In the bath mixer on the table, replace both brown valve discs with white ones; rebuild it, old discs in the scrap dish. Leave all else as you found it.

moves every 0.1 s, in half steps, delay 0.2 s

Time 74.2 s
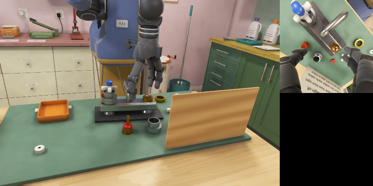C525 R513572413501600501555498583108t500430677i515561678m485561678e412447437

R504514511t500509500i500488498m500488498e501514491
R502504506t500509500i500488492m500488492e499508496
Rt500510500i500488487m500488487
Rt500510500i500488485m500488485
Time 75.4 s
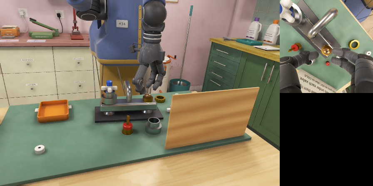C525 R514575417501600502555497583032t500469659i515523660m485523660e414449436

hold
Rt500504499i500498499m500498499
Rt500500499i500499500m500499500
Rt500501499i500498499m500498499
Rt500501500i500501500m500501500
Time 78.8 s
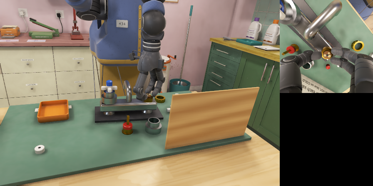C525 R514582417501600502555498583020t500478659i515521660m485521660e414453434

R501498502t500503500m500495500
Rt500499500i500501500m500501500
Rt500502498i500497498m500497498
Rt500506495i500493496m500493496
Rt500510494i500490495m500490495
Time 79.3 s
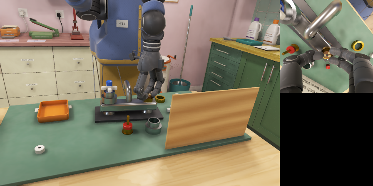C525 R514582417501600502555498583015t500481658i515518660m485518660e414453434

hold
R501496502502500499500t500510495
Rm500490495
Ri500490495
R501494502501500497500
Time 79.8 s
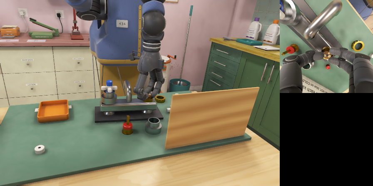C525 R515582417502600503555497583013t500482657i515518660m485517660e414454434

hold
R501492502501500497500
R501492502502500499500
R501492502504500499500
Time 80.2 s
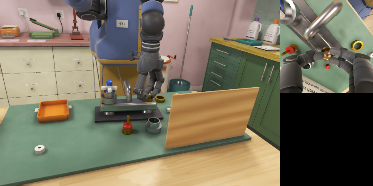C525 R514582417503600504555495583013t500482658i515518660m485518660e412454434

R501490502
R501490502501500497500
R501490502501500497500
R501490502502500499500
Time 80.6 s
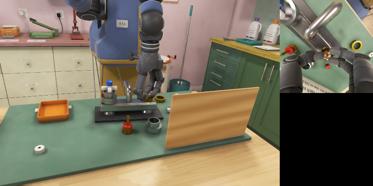C525 R514582417504600506555493583013t500482658i515518660m485517660e411455434

R501490502502500499500
R503494501502500499500
R501496502
R501486504
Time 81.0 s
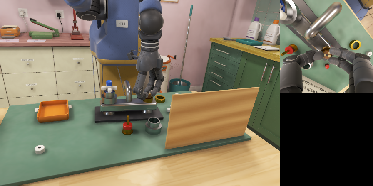C525 R514581417505600507555491583013t500482658i515517660m485517660e410455434

R499468503
R492444503500496500500
R479428501500490500500e475460524
R453426500502482499500e456456531
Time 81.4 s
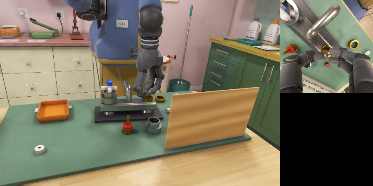C525 R514576417505600508555491583013t500482658i515517660m485517660e408452435

R431434497502476499500
R411452496502472499500
R401470496503468501500e427482533
R396484495503468501500e429486532
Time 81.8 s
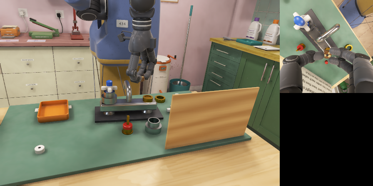C525 R505563416505599509545490589013t500482658i515517660m485517660e400445441

R396494495501468502500e430494530
R396504495501468502500e431502527
R397514497503468501500e435508526
R397520497503468501500e438512523
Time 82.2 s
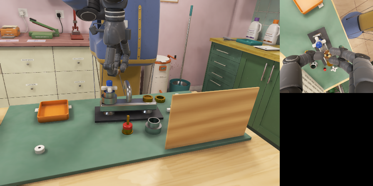C525 R480560415503599511520489597013t500482658i515517660m485517660e379442450

R397526497501468502500e440514522
R401532496501468502500e446516520
R405540496501468502500e450522516
R409548497501468502500t500509495i500489494m500489494e455528512
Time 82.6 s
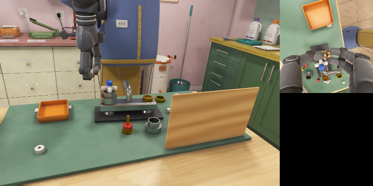C525 R457565413501599513496487599013t500482658i515517660m485517660e365444456

R416556497501470502500e451548505
R431564497501476502500e453568494
R449568500501482502500
R471554502499490503500
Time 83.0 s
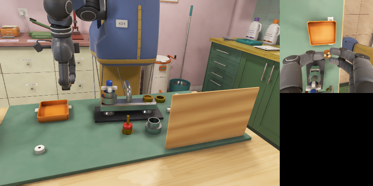C525 R438576412498599514474486596013t500482658i515517660m485517660e354454457

R490534502499496503500
R499514504
hold
hold
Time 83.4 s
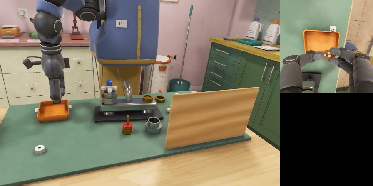C525 R432587412496599514468485594013t500482658i515517660m485517660e353459455

hold
hold
R503498501
hold
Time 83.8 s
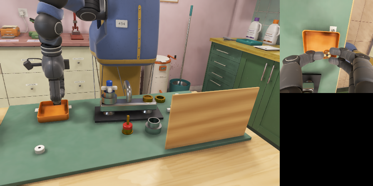C525 R432588412496599514468486594013t500482658i515517660m485517660e353459456

R503496501
R503496501
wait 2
R501506502
R501516502
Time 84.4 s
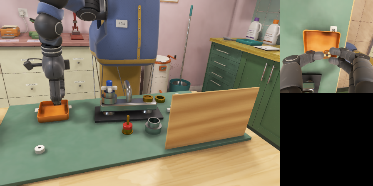C525 R433588412496599514468486594013t500482658i515517660m485517660e353459455

R501526502e491536488
R501532502e485546488
R499528503e490540489
R501516504
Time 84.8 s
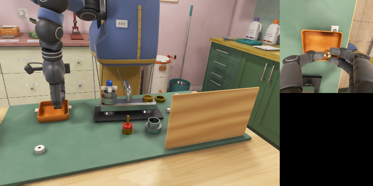C525 R432592412496599514468486594013t500482658i515517660m485517660e352462454

R503506503
hold
hold
hold
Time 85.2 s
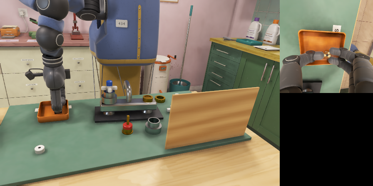C525 R432596412495599514468486594013t500482658i515517660m485517660e352467452

hold
hold
R499496503
hold
R501496504
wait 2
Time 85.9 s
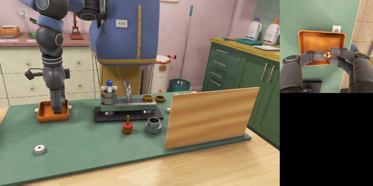C525 R432596412496599514468486594013t500482658i515517660m485517660e351467453

Rt500507497i500492496m500492496
Rt500502499i500497499m500497499
Rt500499500i500501500m500501500
Rt500498500i500502500m500502500
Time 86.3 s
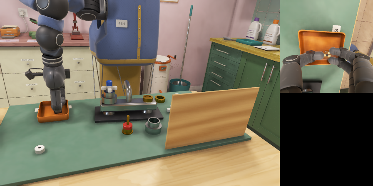C525 R432596412496599514468486594013t500482658i515517660m485517660e351467453

Rt500496500i500504500m500504500
Ri500503500
hold
hold
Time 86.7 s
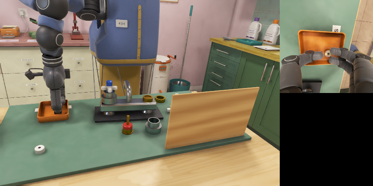C525 R432596412496599514468486594019t500478658i515520660m485520660e351467453

R501494502
R501484502
R503468503t500496501i500504500m500503500
R508442505498502501500m500504500
R518420508498504501500i500504500e500464517
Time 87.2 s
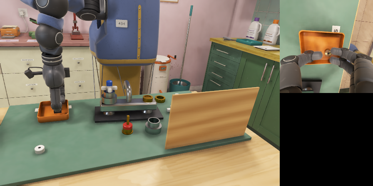C525 R432593412496599514468486594022t500477658i515521660m485522660e351466453

R538412518500508500500t500498500e514458510
R561418527502512499500e528462500
R578432533503518501500e537468491
R588446536501522502500e545474484
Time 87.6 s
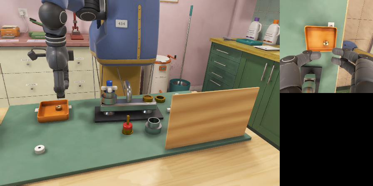C525 R440576415497599513473487595029t500474659i515525660m485525660e353457456

R595460540500522500500e547480478
R599470543502522499500e551486475
R599480543502522499500e554492472
R601486542499522498500e557496471
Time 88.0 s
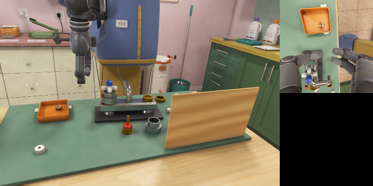C525 R457568422498599513487487598029t500473659i515525660m485525660e361452453

R603490543499522498500e559498470
R603496543501522497500e563502469
R603500543501522497500e565506468
R601502544501522497500e567508469
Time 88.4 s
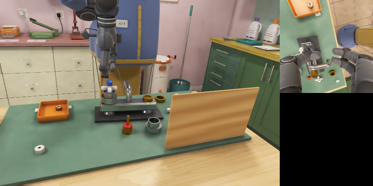C525 R478565430500599513504487599029t500473659i515525660m485525660e375449447

R601508544501522497500e572512470
R601512542499522498500
R601514542499522498500
R599516543501522497500e580520473
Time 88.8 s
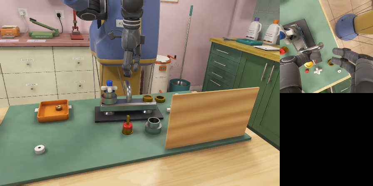C525 R500567439502599513520486597029t500473659i515525660m485525660e391449441

R599522543501522497500e582522474
R601524542499522498500e585526475
R596530542499522498500e585530477
R596534542499522498500e588534479
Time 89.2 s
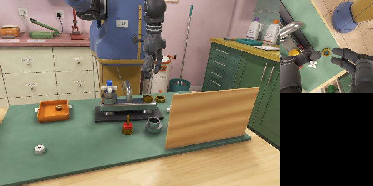C525 R523572449505599513537486592029t500473659i515525660m485525660e415453434

R593540540499520498500e587538481
R588546538499518498500e586544484
R576554532499514498500e576548485
R560558525499510498500e563548486
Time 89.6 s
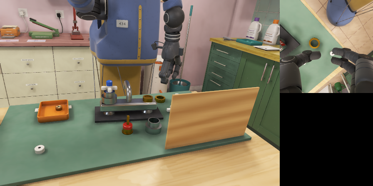C525 R541579456506599512549487586029t500473659i515525660m485525660e431458431

R536550517499506498500e538542488
R516534509e516530492
R504516505
hold
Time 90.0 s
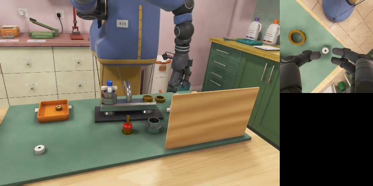C525 R552591460507599511555486582029t500473659i515525660m485525660e446467428

R501500502
hold
hold
hold
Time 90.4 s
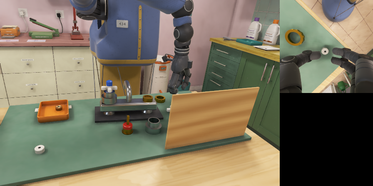C525 R552592461508599511555486583029t500473659i515525660m485525660e446469428

hold
R500504500
R502512499
R502520499
R502524499
R500522500
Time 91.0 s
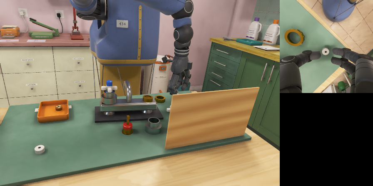C525 R552594460508599511555486583029t500473659i515525660m485525660e447471427

R501514502
R501506504
hold
hold
